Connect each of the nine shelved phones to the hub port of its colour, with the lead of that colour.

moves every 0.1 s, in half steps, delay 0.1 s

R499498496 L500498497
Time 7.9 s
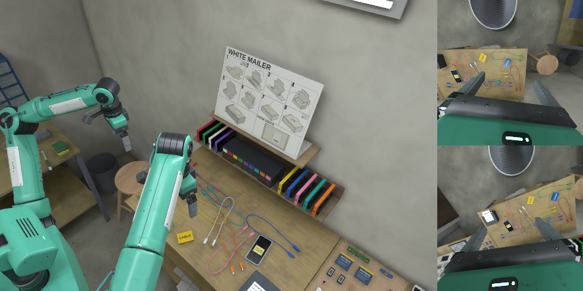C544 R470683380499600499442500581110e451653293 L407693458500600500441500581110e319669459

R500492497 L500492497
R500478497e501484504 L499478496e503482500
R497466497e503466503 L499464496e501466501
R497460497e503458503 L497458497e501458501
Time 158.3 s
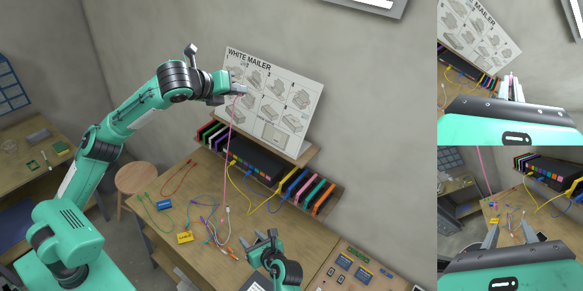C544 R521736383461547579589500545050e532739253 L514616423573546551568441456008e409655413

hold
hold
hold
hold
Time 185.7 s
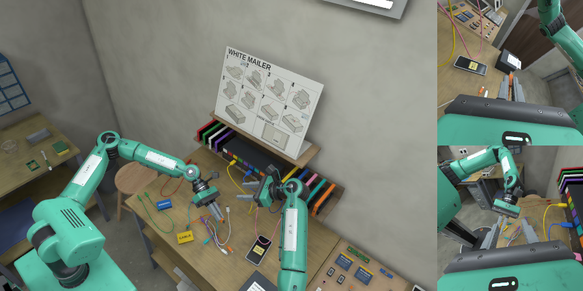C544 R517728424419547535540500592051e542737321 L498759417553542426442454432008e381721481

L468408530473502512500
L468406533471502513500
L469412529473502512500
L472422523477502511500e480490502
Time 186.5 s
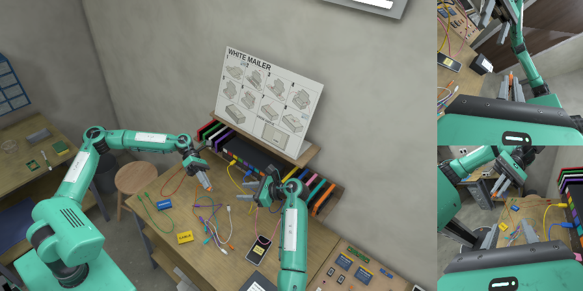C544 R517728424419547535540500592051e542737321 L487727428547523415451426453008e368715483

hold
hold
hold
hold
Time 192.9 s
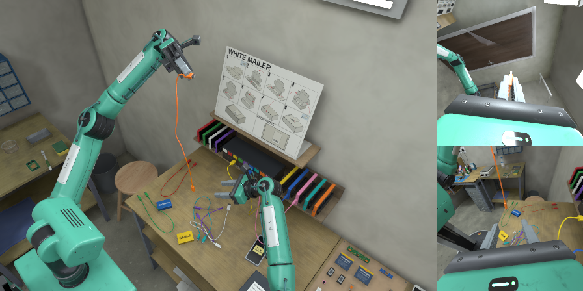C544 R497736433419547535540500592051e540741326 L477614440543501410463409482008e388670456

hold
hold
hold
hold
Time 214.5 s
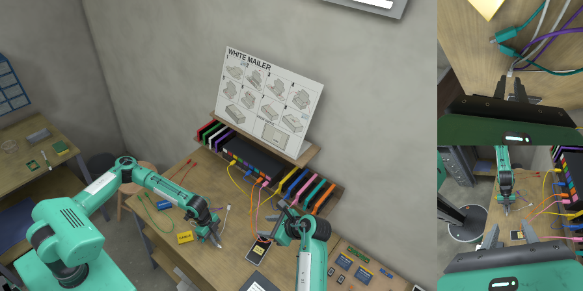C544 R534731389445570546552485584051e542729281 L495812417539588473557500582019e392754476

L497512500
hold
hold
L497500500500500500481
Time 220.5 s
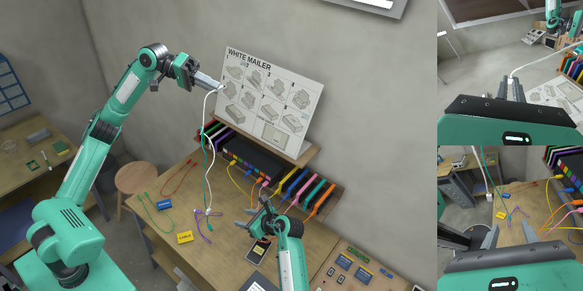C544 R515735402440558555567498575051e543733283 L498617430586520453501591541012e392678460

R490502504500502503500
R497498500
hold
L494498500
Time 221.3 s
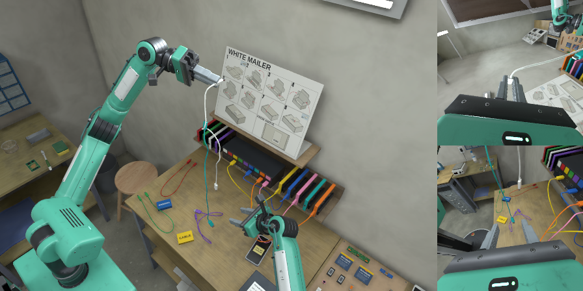C544 R512736403440556557569500573051e543733284 L498614430586520454501591541012e393676458

hold
hold
hold
hold
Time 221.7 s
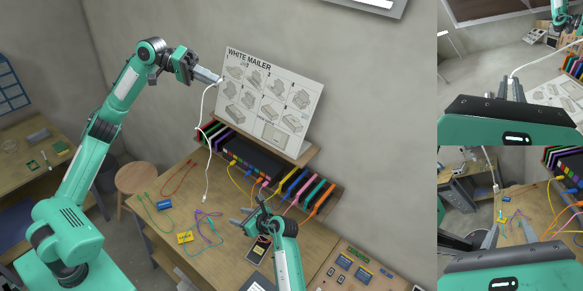C544 R512736403440556557569500573051e543733284 L498614431586520454501591541012e393676458

hold
hold
hold
hold
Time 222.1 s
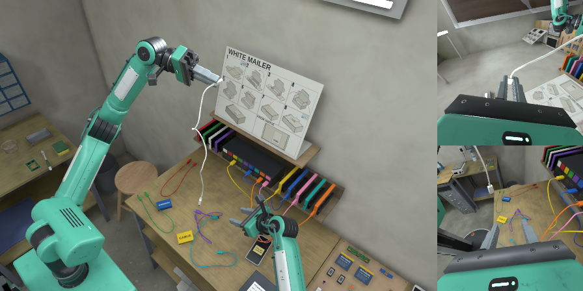C544 R512736403440556557569500573051e543733284 L498614431586520454501591541012e393676458

hold
hold
hold
hold
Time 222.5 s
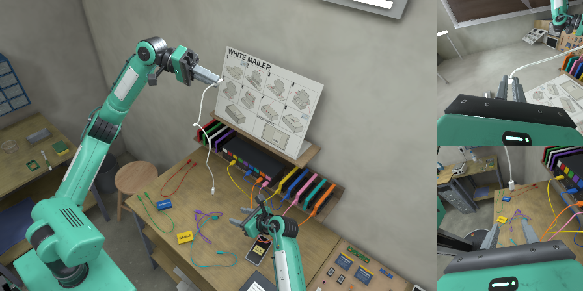C544 R512736403440556557569500573051e543733284 L498614431586520454501591541012e393676458

hold
hold
hold
hold
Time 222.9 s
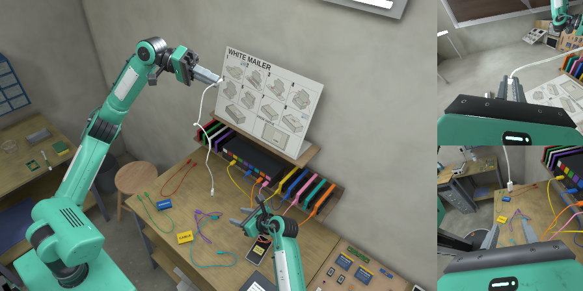C544 R512736403440556557569500573051e543733284 L498614431586520454501591541012e393676458

hold
hold
hold
hold
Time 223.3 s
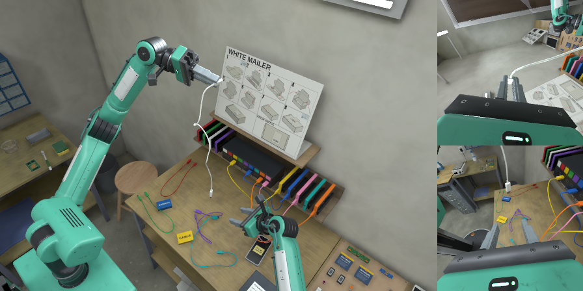C544 R512736403440556557569500573051e543733284 L498614431586520454501591541012e393676458

hold
hold
hold
hold
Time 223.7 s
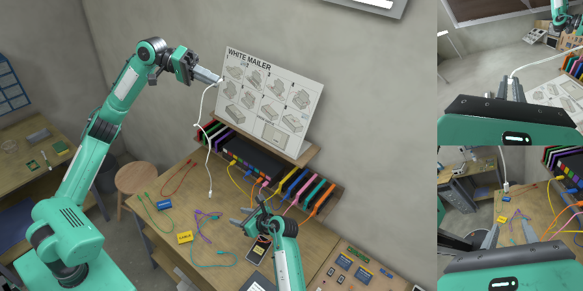C544 R512736403440556557569500573051e543733284 L498614431586520454501591541012e393676458

hold
hold
hold
hold
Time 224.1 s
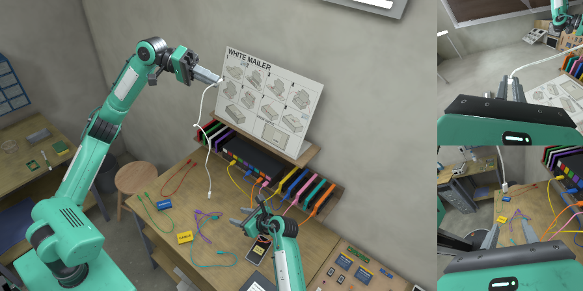C544 R512736403440556557569500573051e543733284 L498614431586520454501591541012e393676458

hold
hold
hold
hold
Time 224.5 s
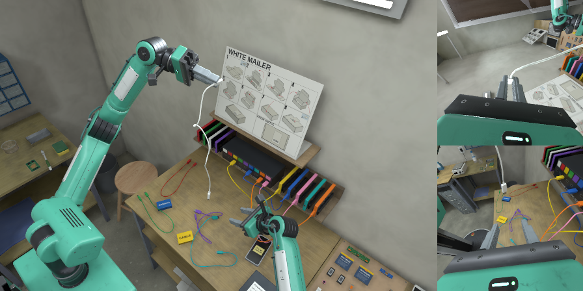C544 R512736403440556557569500573051e543733284 L498614431586520454501591541012e393676458

hold
hold
hold
hold
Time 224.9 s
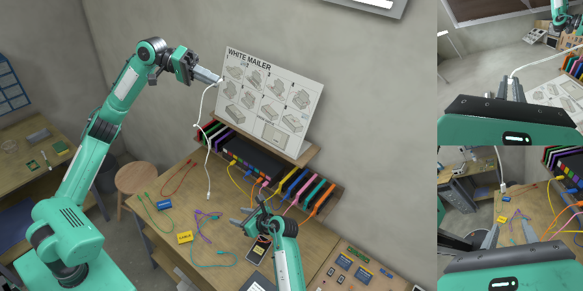C544 R512736403440556557569500573051e543733284 L498614431586520454501591541012e393676458

hold
hold
hold
hold
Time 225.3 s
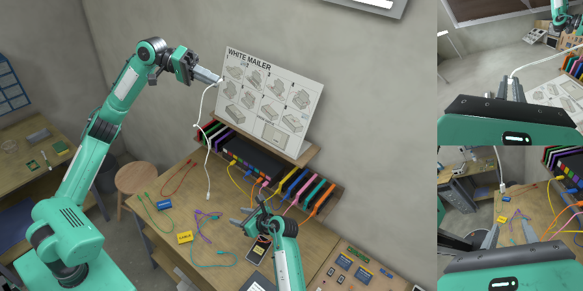C544 R512736403440556557569500573051e543733284 L498614431586520454501591541012e393676458

hold
hold
hold
hold
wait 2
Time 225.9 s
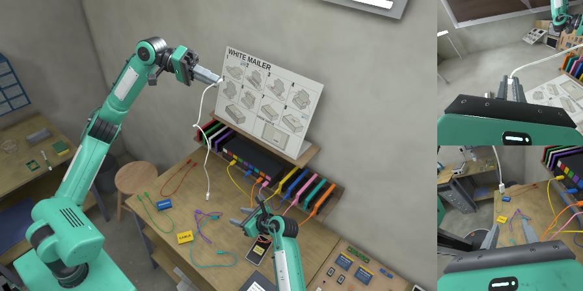C544 R512736403440556557569500573051e543733284 L498614431586520454501591541012e393676458

R487496507499502499489 L494498500500494500500
R477494514497504500500 L493498504500488500500
R461492526496508501500 L487498507500478500500
R447490534493512504500 L486498511499470499500
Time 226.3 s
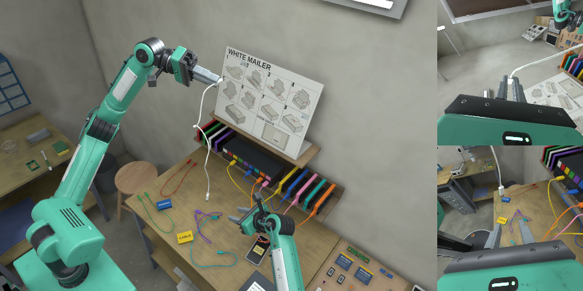C544 R509736406441556558570501571040e543732285 L498614431589520460498591541012e391675459

R440486538491514503500 L484498512500466497500
R438486539491516503500 L484498512501464499500
R439488541491516503500e500468547 L484500509500464500500e456470489
R442492541491514503500e500468550 L486500508500466500500e461470485
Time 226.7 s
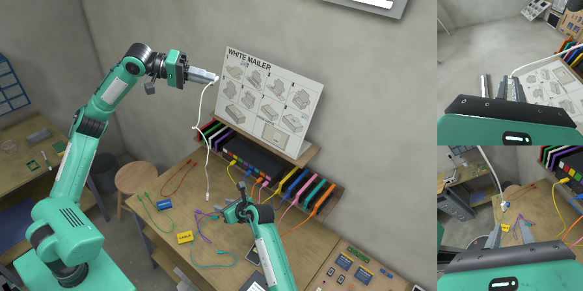C544 R497734415446559560578508562040e544728293 L495614434597519485488591539012e381672460

R449498540494510503500e499478551 L486498508500476500500e475480488
R456504538e497486549 L491498505500484500500
R469506532500502500500
R480506522
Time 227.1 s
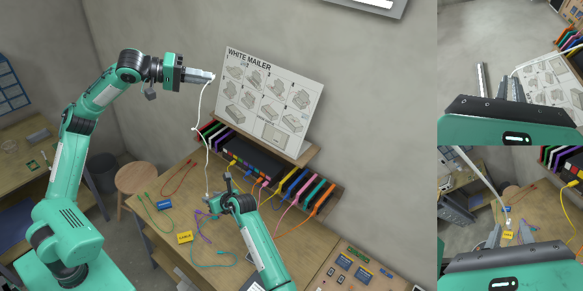C544 R486734423449561561581511557040e544722304 L493614435598519501482591537012e374666457

R490504510
R496500501
hold
L496498498
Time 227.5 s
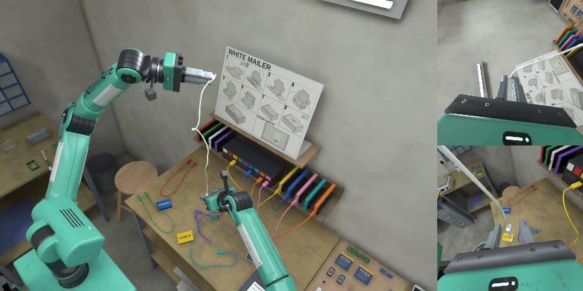C544 R485735426449561561582511557040e543722307 L493614435598519501482591537012e374666457

hold
hold
L497498497
L499500496
hold
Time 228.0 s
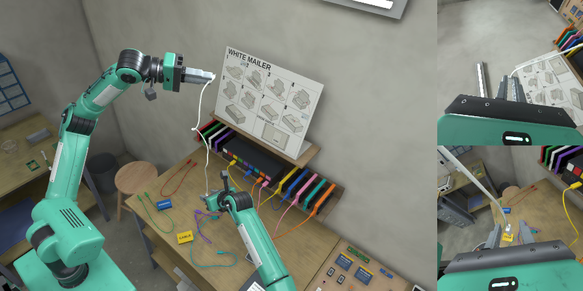C544 R485735426449561561582511557040e543722307 L493614435598519501482591537012e374666457

L499498499
hold
hold
R499498493500500500460
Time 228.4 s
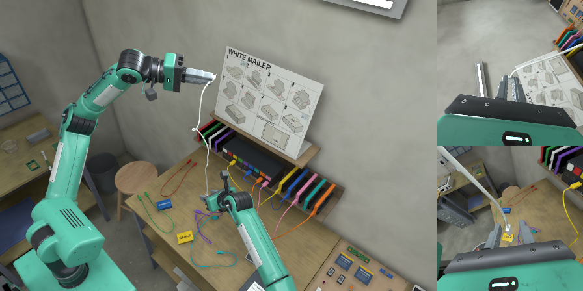C544 R485735426449561561582511557040e543722307 L493614435598519501482591537012e375666457

R499498487
hold
R497498497
hold
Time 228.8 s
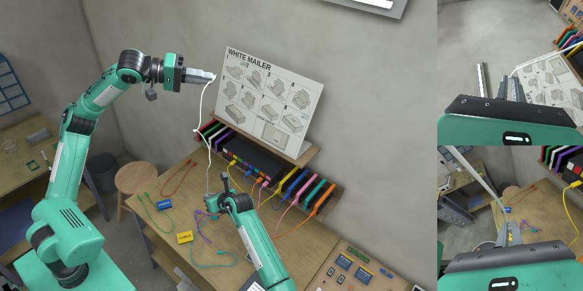C544 R485735424449560561582511557008e544722306 L493614435598519501482591537012e375666457

hold
hold
R497498497
hold
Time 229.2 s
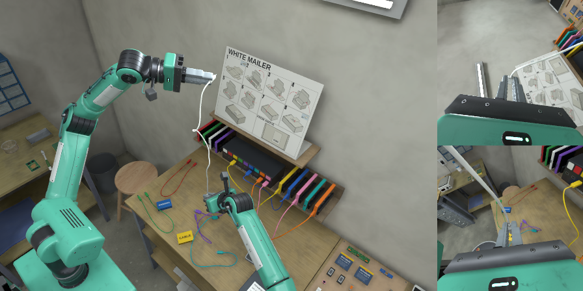C544 R485735424449561561582511557008e544722306 L493614435598519501482591537012e375666457

L496500498
R498500504503500497500 L494508503499500501500
R498500510504500493500 L493520510497500500500
R498504516509498489500 L490542518496502498500
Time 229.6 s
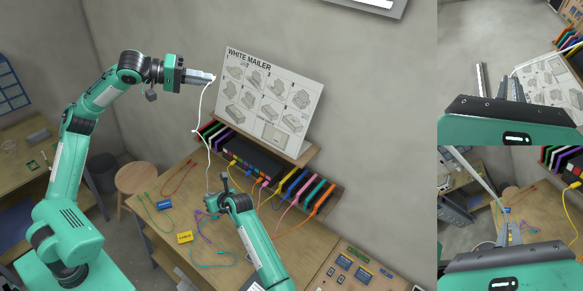C544 R485735425450560562582509557008e544722306 L493616436598520501481591536012e374666457

R498506524515496483500 L485564528494504497500
R498508532519496479500 L482578536494504497500e463558551
R498510535523496475500 L480588540493504498500e458562551
R499510534525496474500 L479592539492506497500e459570550
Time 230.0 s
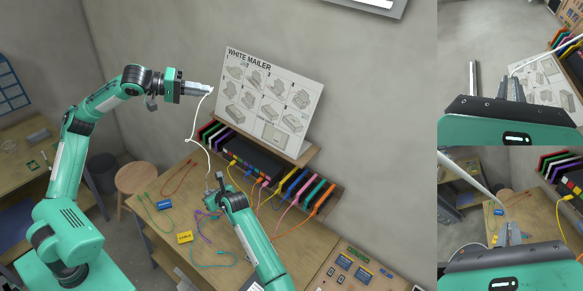C544 R485737431457559568580491559008e543722309 L490631443598517498484593533012e368676466

R499510534523496475500 L481594538492506497500e461574546
R498510535523496475500 L482596539492504497500e461574540
R499508534523498475500 L482594539493504498500e461572534
R499508534523498475500 L482594539493506498500e462572530
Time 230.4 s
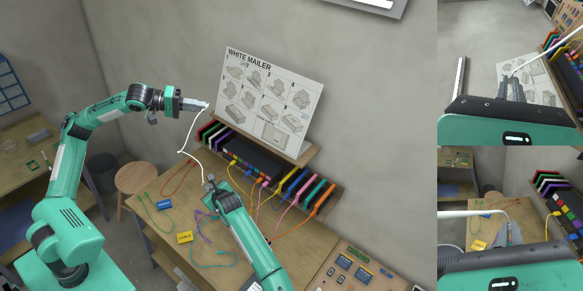C544 R486739439465554577574465558008e543723313 L486652452599515494488596527012e358691476

R500508535523496475500 L482594539492506497500e461572526
R500510535523496475500 L482594539492504497500
R499508534523496475500 L482594539492504497500
R498508532523496475500 L482592539492506497500
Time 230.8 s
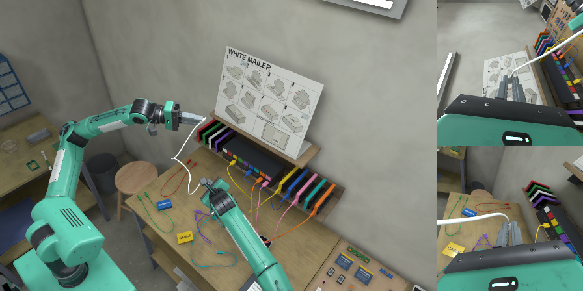C544 R486742448473545585563442551008e542724318 L482674461599512489491597521012e348707482

R498508532523496475500e495520527 L482592539493506498500
R498508532523496475500e496526525 L483592538493504498500e466566505
R499508531523496475500e494536528 L483590538492504497500e466566502
R501506533523496475500 L483592538492504497500e472568499
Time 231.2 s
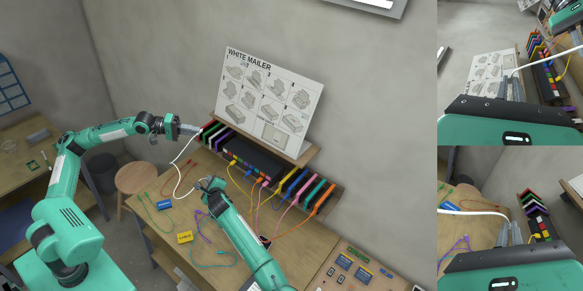C544 R486744456478534591548422541008e541729323 L478695470598509485493599515012e339723484

R499508534523496475500 L483594538493504498500
R498506532525496477500 L485592539493504498500
R499504531526496475500 L483592541492504497500
R496508531525496474500 L483592538493506496500
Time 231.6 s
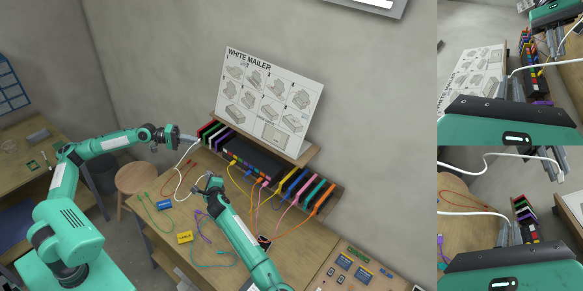C544 R486746464480521596531409527008e540739328 L475717480598506481496599509012e333739483

R498508532523498475500e481564526 L483592538493506496500
R501506533525498477500e477572525 L485590539492504497500
R502506531523496478500e475570523 L486588538493504498500
R505506531519496479500e475556526 L495576538496504498500
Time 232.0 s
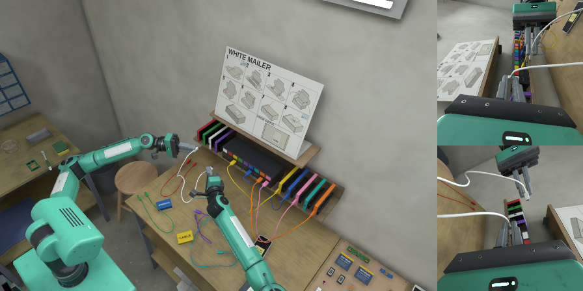C544 R486748472480508598511401510008e536753334 L471738489597502477499600503012e330757480

R513502534515498483500e480538522 L505558540496502498500
R523500536510500490500e484518524 L517536539
R532500536507500496500e489500524 L529518539499500499500
R534498534e494484525 L534504536
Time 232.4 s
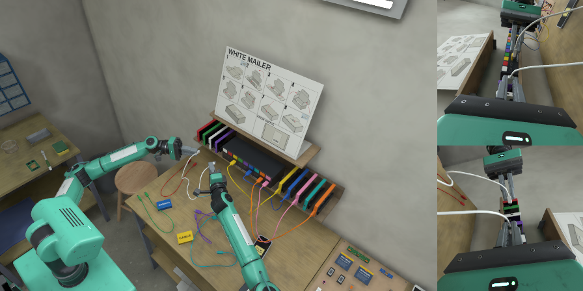C544 R489749480479501598500400501008e532762339 L472750498597500476500600500012e333768477

R532498531e495478524 L533498532
R525496523e495482521 L525496523
R517496515e498484513 L517496515
R508496506e498490510 L508498506
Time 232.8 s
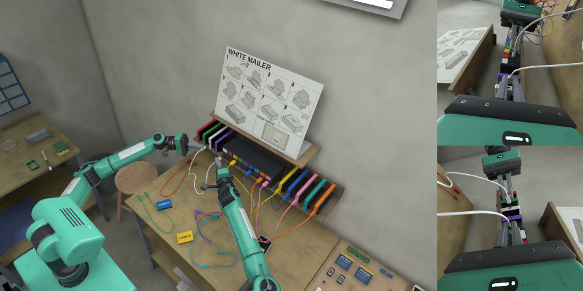C544 R496749487479500598500400500008e530759343 L479750505597500476500600500012e343769478

hold
hold
hold
hold
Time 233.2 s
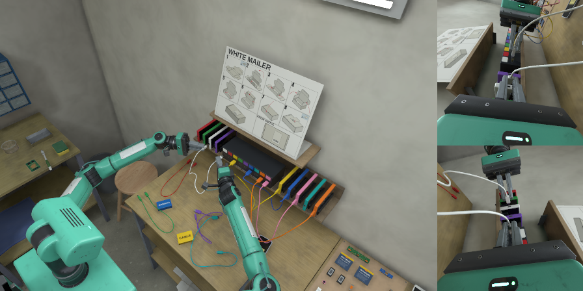C544 R496749488479500598500400500008e530758344 L480750506597500476500600500012e344769478

hold
R500500494 L502496496
hold
L502496496
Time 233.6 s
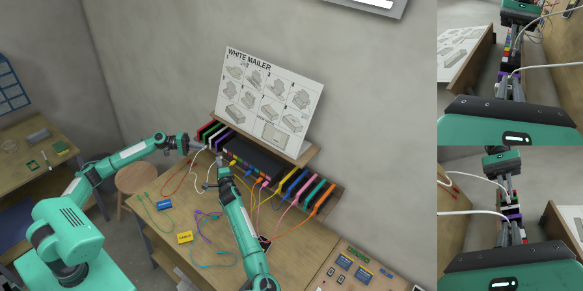C544 R497749487479500598500400500008e530758344 L480750506597500476500600500012e345769479

R500498497
hold
hold
hold
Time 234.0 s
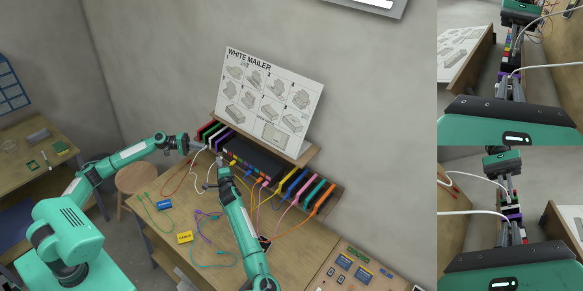C544 R497749487479500598500400500008e530758344 L480750506597500476500600500012e345769479

R500498497
R506498500
R511498503
R514498503
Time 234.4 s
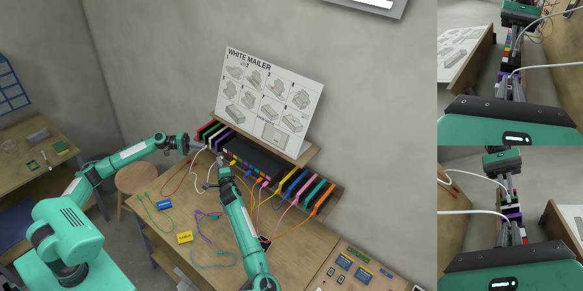C544 R498749488479500598500400500008e531757344 L480750506597500476500600500012e345769479

R514496503
R513498505
R508498506
R501496504
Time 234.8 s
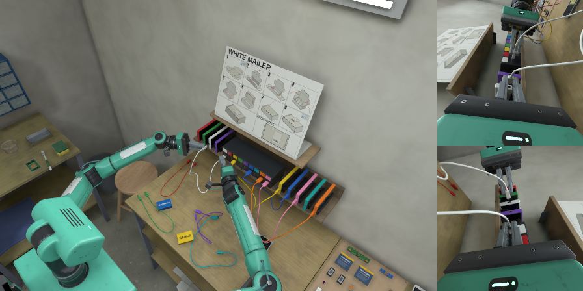C544 R500749489478500598500400500008e531754345 L480750506597500476500600500012e345769479

R500498506
R497498508
R497498508
R500498506499502499500
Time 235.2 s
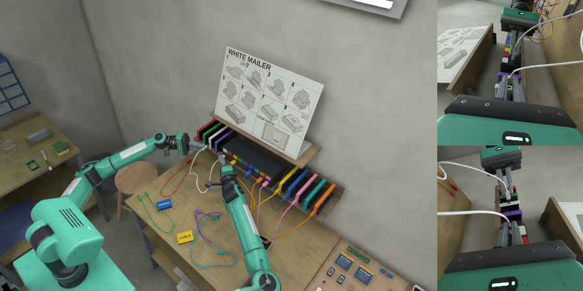C544 R499749490479500598500400500008e531754346 L480750505597500476500600500012e345769479

hold
hold
R503496497
R507494493
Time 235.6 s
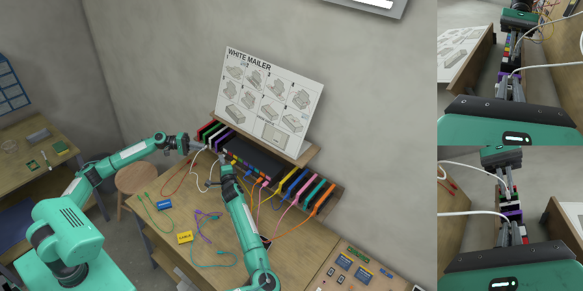C544 R500749491479501598500400500008e530754346 L480750506597500476500600500012e345769479

R507496493
R507498493
R506502495
R506506495
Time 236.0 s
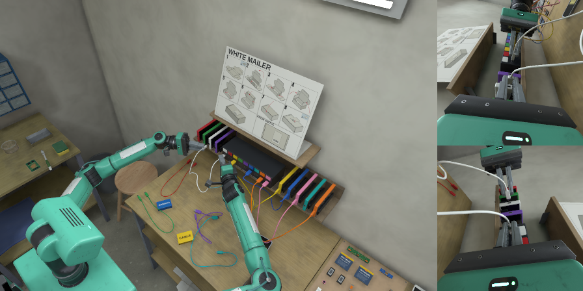C544 R500749491478501598500400501008e531752346 L480750506597500476500600500012e345769479

hold
hold
R507502499499502501500
R510498505
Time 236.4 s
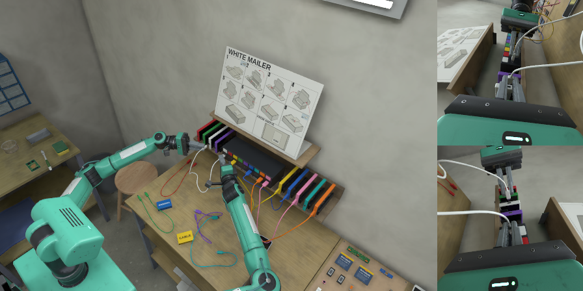C544 R500749491478500598499400499008e530754346 L480750506597500476500600500012e345769479

R517498512
R522498515
R519498512
R515500510
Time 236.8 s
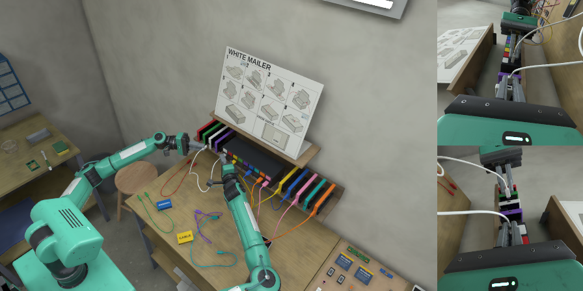C544 R501749492478500597500400500008e530750347 L480750505597500476500600500012e345769479

R513500507
R511498506
hold
hold
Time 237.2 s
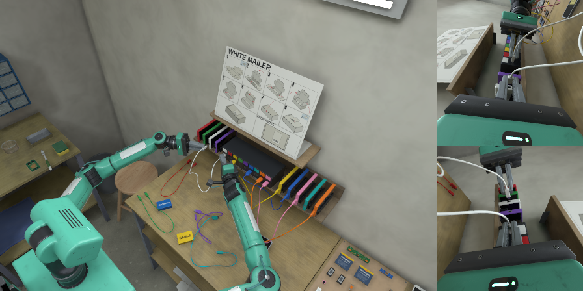C544 R501749492478500597500400500008e530750347 L480750505597500476500600500012e345769479

R511498506
hold
hold
hold
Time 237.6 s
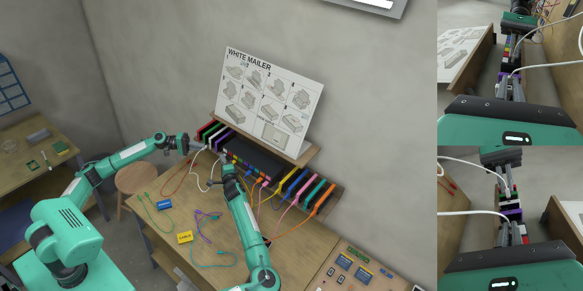C544 R501749492478500597500400500008e531750347 L480750505597500476500600500012e345769479

L505500509
L511502517
L512502516
L510500510
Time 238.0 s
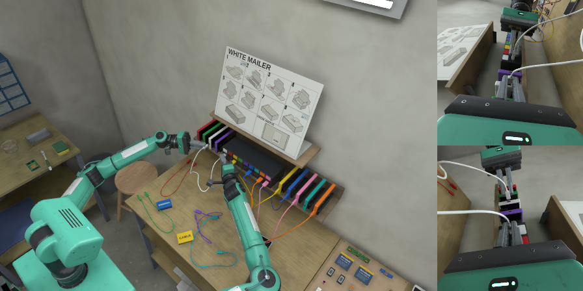C544 R501749492478500597500400500008e531750347 L481750508597500476500600500012e347769479

L507500502499498501500
L506500497
L509500495
L509500495
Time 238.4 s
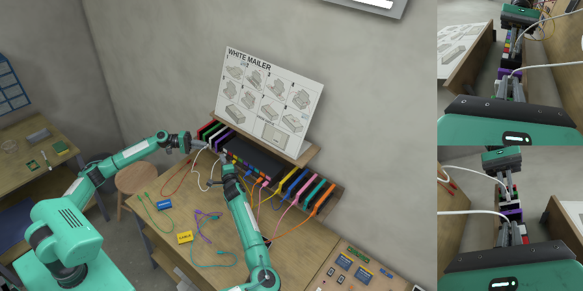C544 R501749492478500597500400500008e531750347 L482750509597500477500600499012e349769479

L510500493
hold
hold
L507500499
L505500506
